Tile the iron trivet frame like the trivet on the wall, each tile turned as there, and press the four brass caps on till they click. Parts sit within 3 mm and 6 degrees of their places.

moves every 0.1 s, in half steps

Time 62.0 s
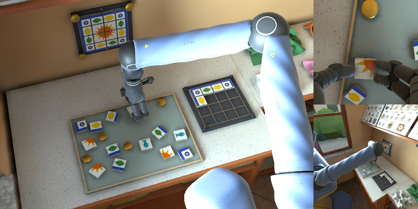C554 R486829484500600500544500410036t500469659i515527660m485527660e587705462

R586478518500506500500e580488499
R595484520t500507497i500494498m500494498e585492498
R595488520500504500500e583496496
R595490522500506498500e583498494
R597492522500506498500t500509496i500493497m500493497e580500493
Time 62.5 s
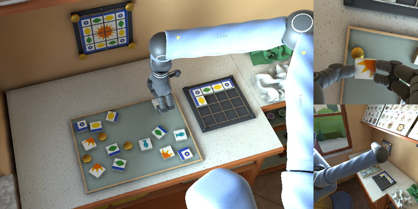C554 R509826489499600501540501408035t500469659i515527660m485527660e611702461

R595490520500504498500e579498489
R595490520500504500500e581502486
R596494520500506498500e579508487
R595498520500506498500e575510486
R593504521500504498500e572510484
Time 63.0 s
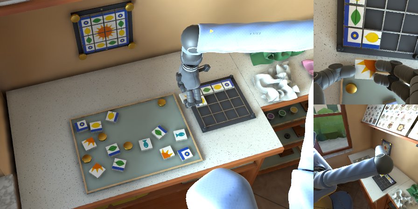C554 R537824495500600500535500407035t500469659i515527660m485527660e635702456

R591508521500506498500e570514483
R582510517500506500500e562516484
R570514513500504500500
R551510509502504498500
R534508507
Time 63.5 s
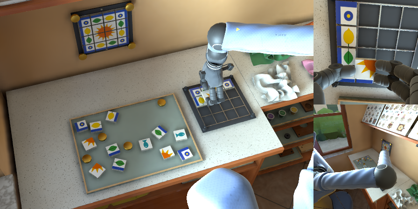C554 R561828501499600500531500405035t500469659i515527660m485527660e651705452

R517504502
R506502501500502500500
R502500498
hold
hold
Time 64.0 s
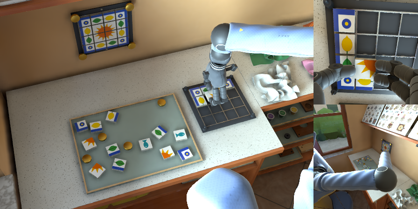C554 R563830502500600500530500404035t500469659i515527660m485527660e653706451

hold
R500506498506498499500
R500516498510498500500
R500516498508500500500
R499512496
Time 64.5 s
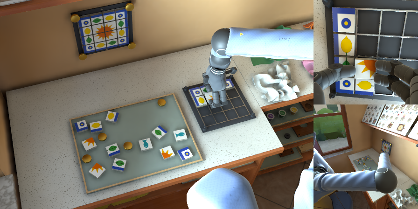C554 R563833502500600505530505405035t500469659i515527660m485527660e654708451

R499508496
R498504498
R498500498
hold
R500500498
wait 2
R500498498t500504498i500496499m500496499
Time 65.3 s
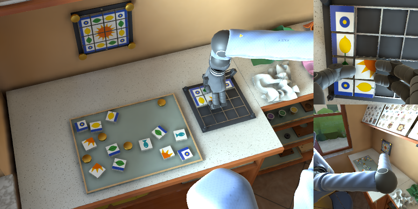C554 R563835502500600505530505405035t500469659i515527660m485527660e654709452

R500496498t500500499i500499500m500499500
R499490496t500498500i500502500m500502500
R496482493t500497500i500503500m500503500e497490497
R485472479500498500500t500496500i500506500m500506500
R471464461
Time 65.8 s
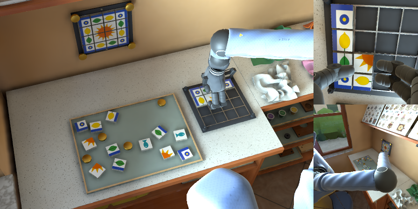C554 R561830499500600505531505405042t500466659i515531661m485531661e654706451

R456464440498498500500
R442470423
R436480414498496498500e463482508
R435488410496496499500t500501500e455480510
R433490410
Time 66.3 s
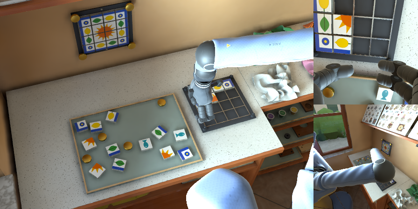C554 R545825477500600504533504406045t500465658i515533661m485533661e646700452

R435490410496498501500
R436494412496496501500
R436498412e444494514
R436502412496496501500e435490512
R436506414e434498515
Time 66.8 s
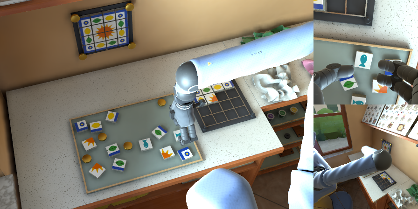C554 R529824455500600502536502407045t500466658i515533661m485533661e629696455

R442510423496498501500
R453512435496498501500
R465510450498496500500
R476510466498498500500
R486506481
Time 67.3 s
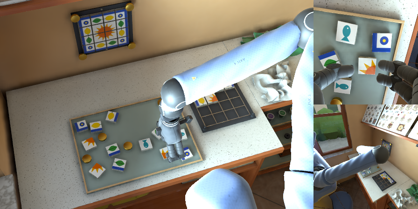C554 R517828439500600501537500407045t500466658i515533661m485533661e615698459

R494502489
hold
hold
hold
R500514498
R500528498500498500500
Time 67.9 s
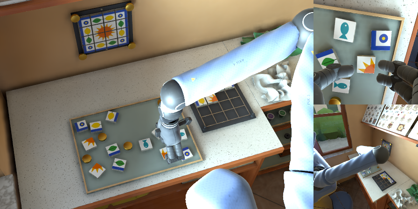C554 R517829438500600500537500407045t500466658i515533661m485533661e614699459

R500528498e493518508
R500518498
R499510496
R497504497
R498500498
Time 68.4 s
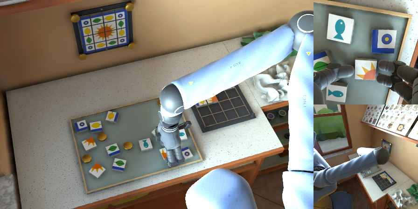C554 R517835438500600500538500408045t500466658i515533661m485533661e612702461

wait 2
Rt500506500i500495499m500495499
hold
Rt500506500i500495499m500495499
Rt500501500i500495500m500495500
Rt500501499i500498500m500498500
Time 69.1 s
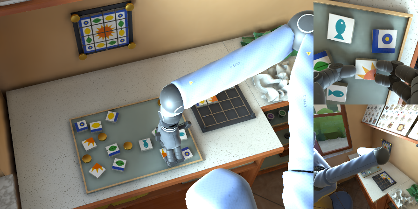C554 R517835438500600500538500408036t500469659i515529660m485528660e612702461

Rt500504498i500497499m500497499
R500498498t500503498i500499499m500499499
R500486498
R502474502
R513468513t500504499i500497499m500497499
R527468531500502498500
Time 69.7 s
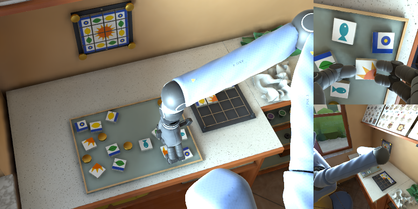C554 R518831440500600500538500408036t500470658i515529660m485529660e615700459

R546472553i500496499m500496499e564492486
R560480569500502500500t500505498e581498484
R566484576500504500500i500495499m500495499e582504484
R566488578t500506497e574508484
R566492578502502500500e568510483
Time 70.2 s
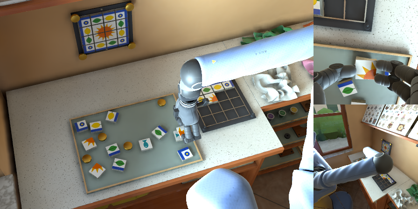C554 R535826459500600499536499407036t500470659i515529660m485529660e636699455

R566490578t500508497i500494498m500494498e564510484
R566490578502502498500e558512485
R566492578502504498500e550510485
R566494578e546510486
R566498578502502500500e542512487
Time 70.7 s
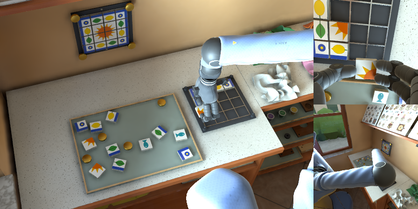C554 R554824481500600499534499406035t500471659i515529660m485529660e651701450

R566504576502502500500
R565506574502502498500
R558510567502504498500
R547514557e516514499
R534512542504502499500
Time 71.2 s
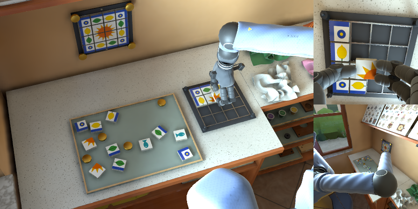C554 R571828501500600499531499405035t500471659i515529660m485529660e659706448

R522506526
R513504512
R505502505
hold
hold
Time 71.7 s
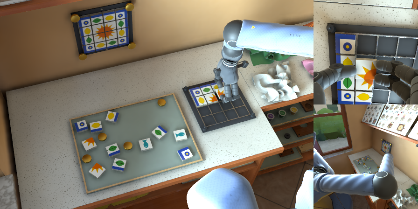C554 R575830506500600500531500405035t500471659i515529660m485529660e660707448

hold
R498506498500500500500
R498516500498500500500
R498518498
R498514498
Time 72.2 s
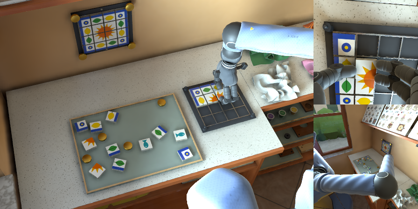C554 R575833506500600499531499405035t500471659i515529660m485529660e660709449

R499508496
R499502496
R499502496
hold
hold
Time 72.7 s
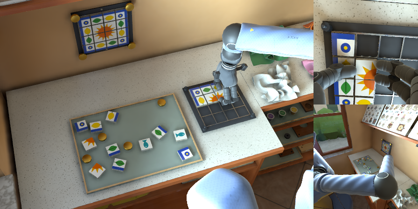C554 R575834506500600500531500405035t500471659i515529660m485529661e660709449

Rt500504499i500496499m500496499
R499498496t500500501i500499500m500499500
R497494497t500498500i500502500m500502500
R495486495t500497500i500503500m500503500
R481472486498494500500t500496500i500505500m500505500
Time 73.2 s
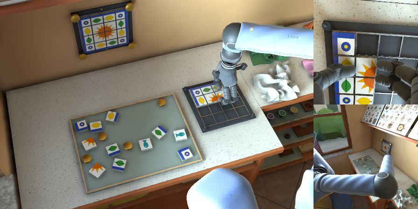C554 R574832505500600499532499405039t500469659i515531661m485531661e660709449

R463464471500490500500t500496500e478480503
R439464454500488498500e467476507
R420468442500484500500e455478512
R413480437500484500500e450482515
R412486435500484500500e444486516
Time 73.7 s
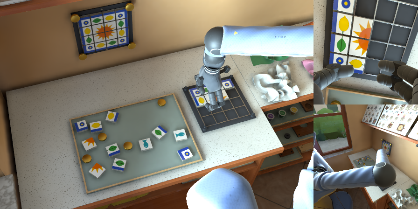C554 R554825491500600500544499410045t500465659i515534661m485534661e650702451

R412488435500484500500e440488517
R410488436500484500500e438490518
R410492436498484500500e434492518
R412498435498484502500e432496517
R413502437500484502500e432498517
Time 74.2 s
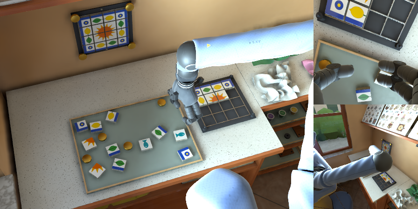C554 R530824474501600500558500418045t500465659i515534661m485534661e631698455

R415504439500484500500e428502518
R424508443500484500500e432504515
R434512451500486502500e441510513
R451512464498488502500e459510509
R468508476498490502500
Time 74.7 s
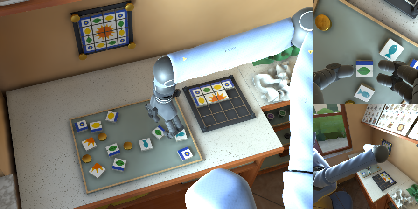C554 R512827462500600500568500427045t500465659i515534661m485534661e612697459

R482504485500494500500
R492502492
hold
hold
hold
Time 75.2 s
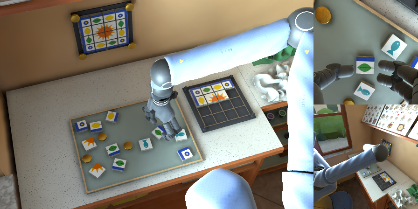C554 R510828461501600500569500428045t500465659i515534661m485534661e610698459

R495514495500498502500
R493530495500496502500
R495530497
R498520498
R500510498
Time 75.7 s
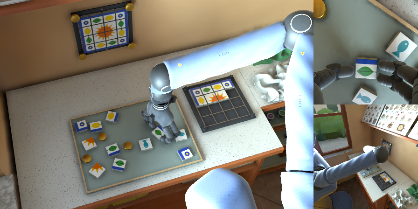C554 R509835460500600500571500429045t500465659i515534661m485534661e608702461

R499504496
hold
R500498498
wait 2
Rt500502500i500497500m500497500
Rt500503500
Ri500494500m500494500
